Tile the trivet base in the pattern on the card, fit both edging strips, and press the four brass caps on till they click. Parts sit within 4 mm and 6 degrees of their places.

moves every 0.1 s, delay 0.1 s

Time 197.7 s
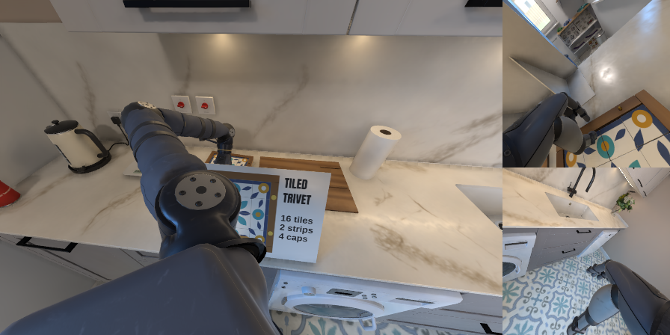C543 R633580173500600500591500542096t515488623i521606624m504606625r487607622l472604602e573588122 L466639379500600500516500599012t517472624i516435626m506455563r490457556l478458551e432552352 E566543

L500499500m500502507r500501503l501502505
L500498500m500502504r500501506l500501503
L502493500500499500500t499500500m500501504l501502504
L507485499500498500500m500500502r500501505
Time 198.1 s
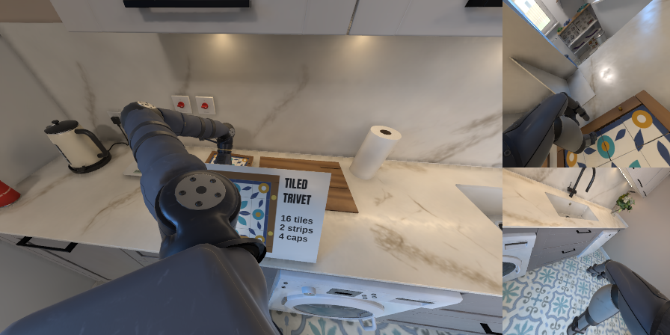C543 R633580173500600500591500542096t515488623i521606624m504606625r487607622l472604602e573588122 L466639379500600500516500599012t516473625i515433626m507457570r490459561l478460556e432551352 E566543

L520484498500496500500m500500502r500500502l501501503
L536491496500492500500m500499502r500500502
L548498495500489500500
L552500494500488500500
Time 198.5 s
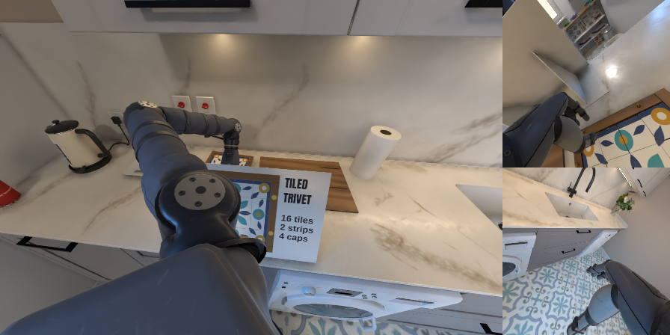C543 R633580174500600500591500542096t515488623i521606624m504606625r487607622l472604602e573588123 L478634378500600500507500600012t515473625i515433626m507457573r490460566l479461559e433552353 E566543

L551500494500488500500m500499501
L550500493500489499500
L550500492500489499500
L550500491500488500500
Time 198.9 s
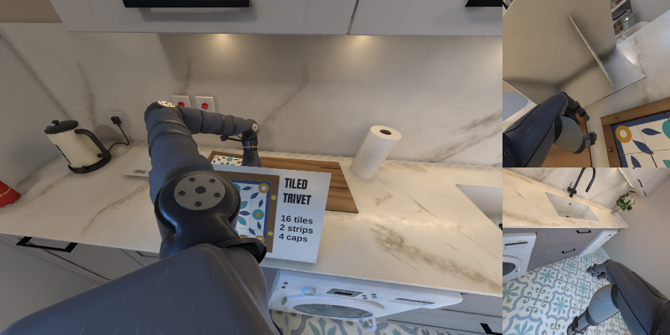C543 R633580173500600500591500542096t515488623i521606624m504606625r487607622l472604602e573588122 L499634375500600500490500600013t515473625i515433626m507456574r490460566l479461559e442554359 E566543

L551500491500488500500
L551500491500488499500
L550502491500489499500
L548505491500490499500
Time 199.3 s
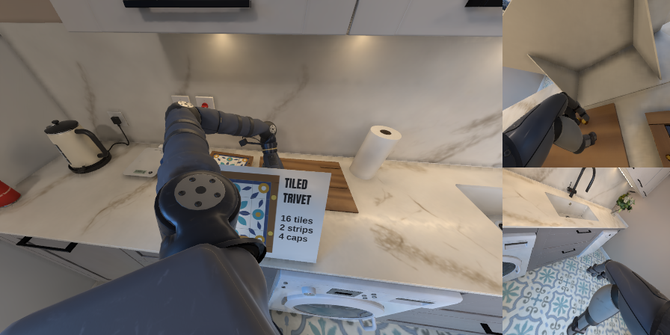C543 R633580173500600500591500542096t515488623i521606624m504606625r487607622l472604602e573588122 L518634372499600500475500597013t515473625i515433626m507456574r490460566l479461559e453556364 E566543

L543508491500491499500
L535511492500493499500e525503507
L523509495500496500500e518500504
L511504498
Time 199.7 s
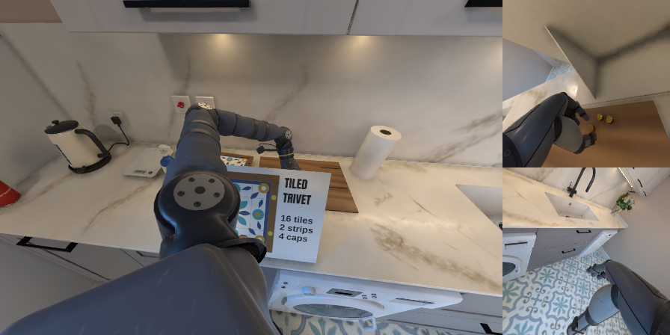C543 R633580173500600500591500542096t515488623i521606624m504606625r487607622l472604602e573588122 L538638369500600500462500592013t515473625i515433626m507456574r490460566l479461559e464558367 E566543

hold
L499500500
hold
hold
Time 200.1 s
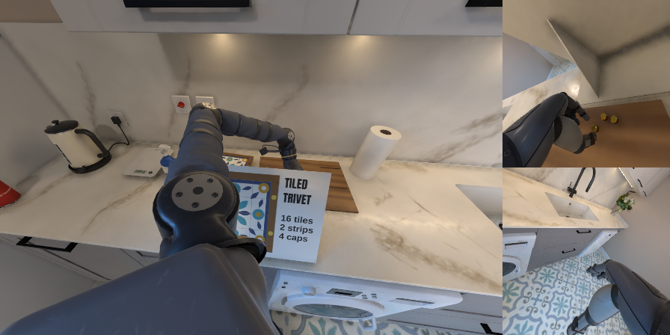C543 R633580173500600500591500542096t515488623i521606624m504606625r487607622l472604602e573588123 L540638368499600500461500592013t515473625i515433626m507456574r490460566l479461559e467558368 E566543

L500506500
L500511500
L499512500
L499510500
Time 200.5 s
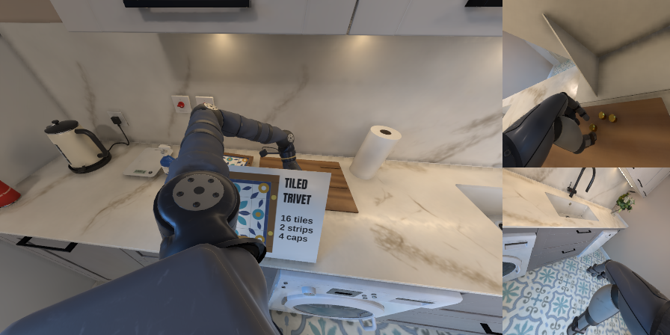C543 R633580173500600500591500542096t515488623i521606624m504606625r487607622l472604602e573588123 L540641368499600500461500592013t515473625i515433626m507456574r490460566l479461559e468559368 E566543

L499507500
hold
hold
Lt500495500i500505500
hold
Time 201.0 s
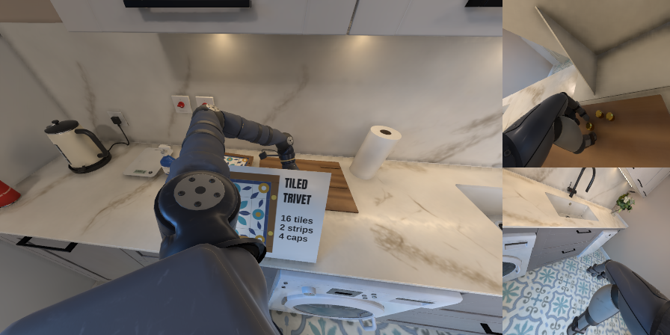C543 R633580173500600500591500542096t515488623i521606624m504606625r487607622l472604602e573588123 L539644368500600500461500592013t515473625i515433626m507456574r490460566l479461559e469560368 E566543

Lt499495500i500506500
Lt500495500i501506500
Lt500495500i501506500
Lt500497500
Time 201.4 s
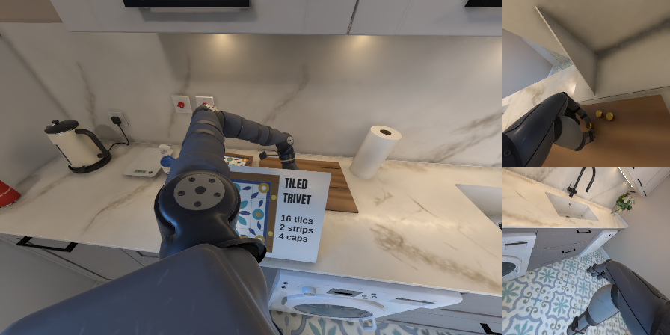C543 R633580173500600500591500542096t515488623i521606624m504606625r487607622l472604602e573588123 L539643368500600500461500592004t515467625i515439626m507456574r490460566l479461559e469560368 E566543

Lt500496498i500506498r500500499
Lt501491497i501510496m500500497r500500497l500500498
L500499500l501500497
L500488500t501489497i502510497m500500497r500500497
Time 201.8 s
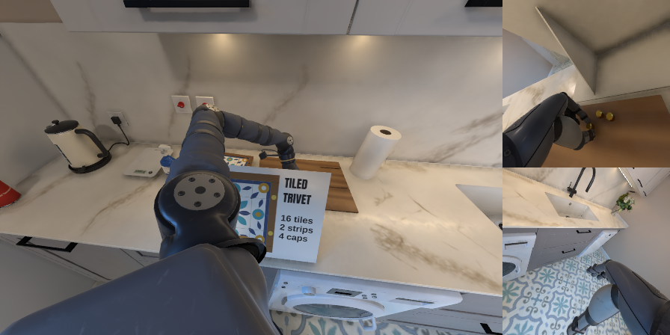C543 R633580173500600500591500542096t515488623i521606624m504606625r487607622l472604602e573588123 L539643368500600500461500592003t515467625i516441626m507456573r490460565l479461559e469560368 E566543

L499477501500498500500m500500497r500500497l501499497
L490473505501493499500t501490497m500500497
L478475508500487500500m500500497r500500497l500500498
L467484513500480500500m500500497r500500497l500500498
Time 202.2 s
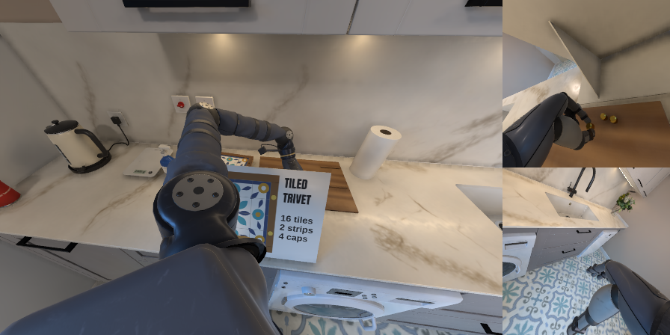C543 R633580173500600500591500542096t515488623i521606624m504606625r487607622l472604602e572588122 L538636369500600500457500590002t515466624i516441626m507456569r490460561l479460555e463558367 E566543

L461495517500476500500
L458500518500475500500m500500497r500499497l500499498
L458500517500475500500
L459500517500474500500i501510497m500500497e460494477
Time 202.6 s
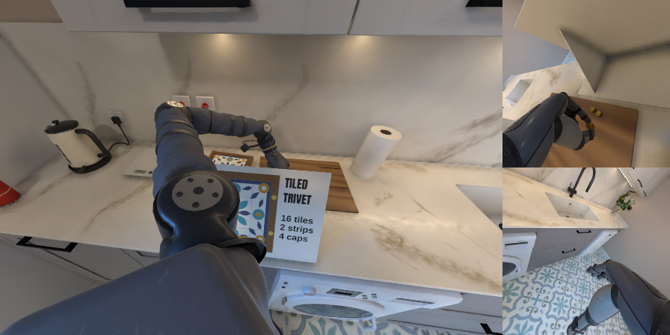C543 R633580173500600500591500542096t515488623i521606624m504606625r487607622l472604602e573588122 L525632375500600500434500575002t515466624i516441626m507456566r490460559l479460553e445555360 E566543

L459501517500474500500m500499498r500499499l500499499e463496475
L458502518500475500500
L457505518500476500500
L463508516500480500500r499499499
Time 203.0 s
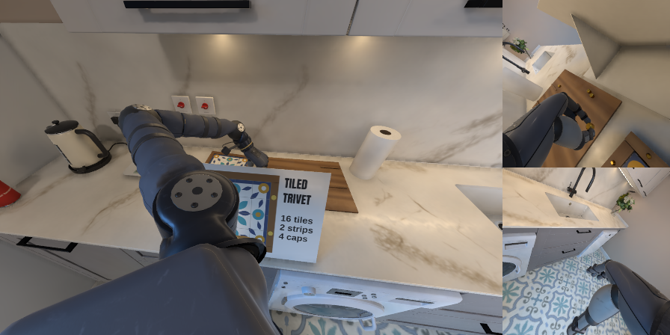C543 R633580174500600500591500542096t515488623i521606624m504606625r487607622l472604602e573588123 L505633383500600500409500541002t515466624i516441626m507455563r490458557l478459551e429553350 E566543

L472509512500486500500
L485506506500492500500
L495502502
hold
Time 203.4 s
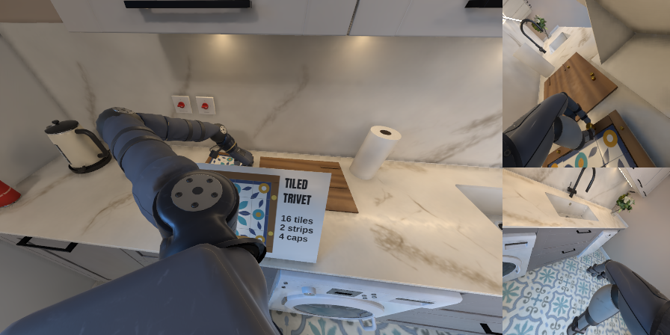C543 R633580173500600500591500542096t515488623i521606624m504606625r487607622l472604602e573588123 L492636388500600500402500520003t515466624i516441626m507455563r490458556l478459551e423552343 E566543

hold
L500501500
L500502499
L501503499
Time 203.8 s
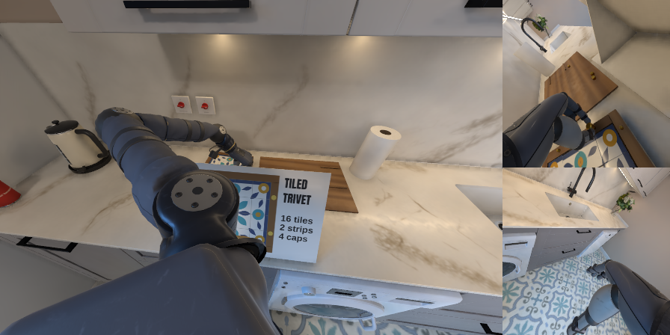C543 R633580173500600500591500542096t515488623i521606624m504606625r487607622l472604602e573588123 L492636388500600500402500519003t515466624i516441626m507455563r490458556l478459551e423552343 E566543

L501503500
L500504500
L500504500
hold
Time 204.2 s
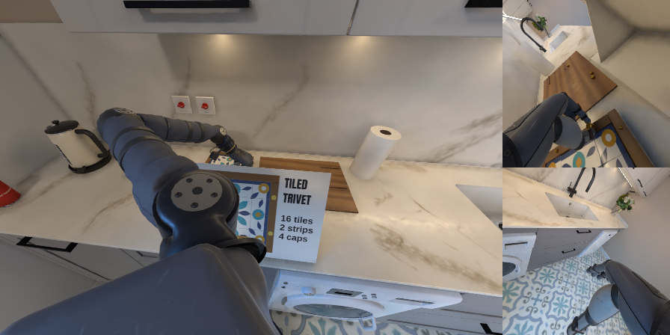C543 R633580173500600500591500542096t515488623i521606624m504606625r487607622l472604602e573588123 L492637387500600500402500519003t515466624i516441626m507455563r490458556l478459551e423552344 E566543

hold
hold
L500501500t501495499i501505499
Lt499500500i500501500
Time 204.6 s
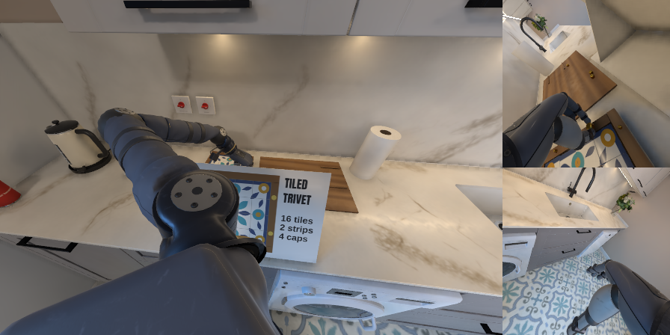C543 R633580173500600500591500542096t515488623i521606624m504606625r487607622l472604602e573588123 L492638387500600500402500519003t515466624i516441626m507455563r490458556l478459551e423552344 E566543

Lt500502500i500499500
Lt500503500i500497500
L500498500t500503500i499496500
L500495500t500506500i499492500m500500502r500501502l500501502
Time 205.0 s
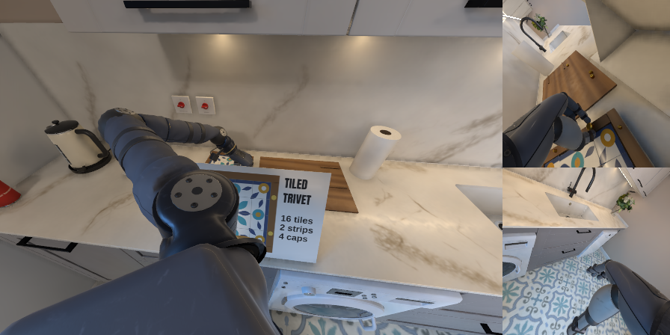C543 R633580173500600500591500542096t515488623i521606624m504606625r487607622l472604602e573588123 L492638387500600500402500519007t515469625i516439626m507455563r490458556l478459551e423552344 E566543

L501493499t500504500i499495499m500499504r501503503l501503503
L503492499i500497499m500500505r500501506l501502505
L506493499m499502508r500501504
L509496498m499503505r500500503
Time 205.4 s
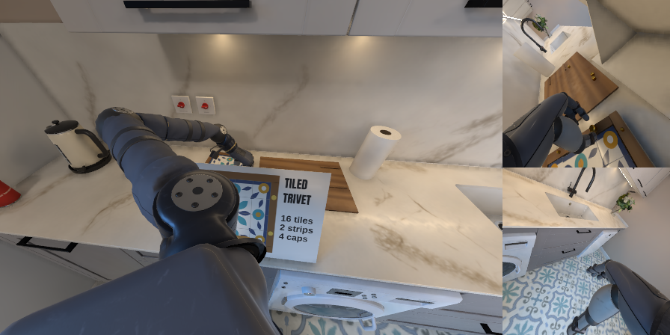C543 R633580173500600500591500542096t515488623i521606624m504606625r487607622l472604602e573588123 L493636387500600500402500519014t515473625i515433625m507455567r490460559l479461554e423552344 E566543

L510499498m500501504r500500502l500500502
L509501498m500500502r500500502
L505504499r500500502l500500502
L502508499m500499502r500500502
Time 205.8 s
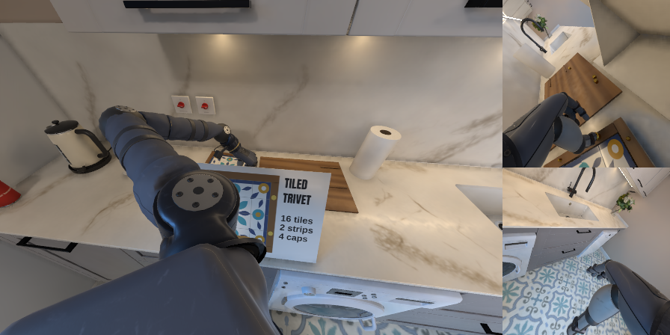C543 R633580173500600500591500542096t515488623i521606624m504606625r487607622l472604602e573588123 L497635386500600500402500520013t515473625i515433625m506457573r490460563l478461558e424551345 E566543

L500513500r500500502l501500502
L499519500
L499520501r500500501
Lt500498500
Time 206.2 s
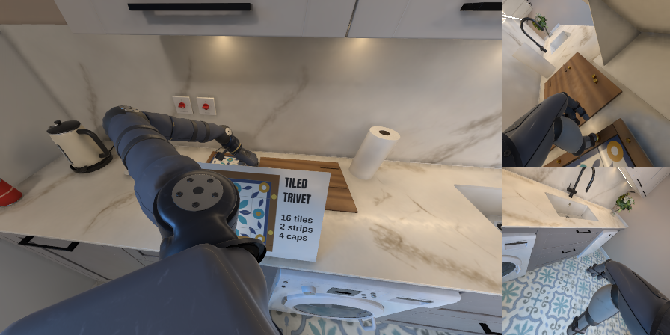C542 R633581174500600501591499542096t515488623i521606624m504606625r487607622l472604602e573589125 L498636388500600501402499519015t515475624i515433625m507456574r490460566l479461560e426552348 E566543

hold
Lt500497501
L498517501
L499508501
